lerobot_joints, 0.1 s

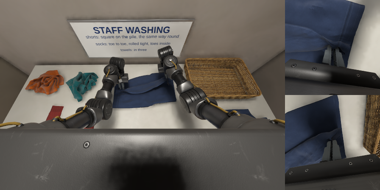R joints 38 -1 -25 62 6 -106 14, 605 -184 98, -6 -25 -97, 1 -97 25, 4. L joints 31 -8 -2 60 -12 -109 19, 533 155 43, -30 -1 -95, -2 100 0, 9. Torso joints 881. Base. Head 0 63. Camera 113 0 756, 45 0 -89, 0 -100 0
{"right_j1.pos": 38.0, "right_j2.pos": -1.4, "right_j3.pos": -24.9, "right_j4.pos": 62.2, "right_j5.pos": 5.8, "right_j6.pos": -106.3, "right_j7.pos": 13.8, "right_grip.pos": 3, "left_j1.pos": 31.2, "left_j2.pos": -8.3, "left_j3.pos": -1.6, "left_j4.pos": 60.1, "left_j5.pos": -11.5, "left_j6.pos": -109.5, "left_j7.pos": 19.2, "left_grip.pos": 8, "t1.pos": 880.9, "forward.pos": 0.0, "left.pos": 0.0, "turn_left.pos": 0.0, "pan.pos": 0.0, "tilt.pos": 63.0}

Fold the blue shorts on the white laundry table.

{"right_j1.pos": 39.9, "right_j2.pos": -2.1, "right_j3.pos": -25.2, "right_j4.pos": 56.2, "right_j5.pos": 5.7, "right_j6.pos": -99.4, "right_j7.pos": 14.2, "right_grip.pos": 0, "left_j1.pos": 32.6, "left_j2.pos": -8.0, "left_j3.pos": -1.7, "left_j4.pos": 57.0, "left_j5.pos": -11.3, "left_j6.pos": -107.7, "left_j7.pos": 19.0, "left_grip.pos": 4, "t1.pos": 880.9, "forward.pos": -0.1, "left.pos": 0.0, "turn_left.pos": 0.0, "pan.pos": -0.1, "tilt.pos": 62.9}
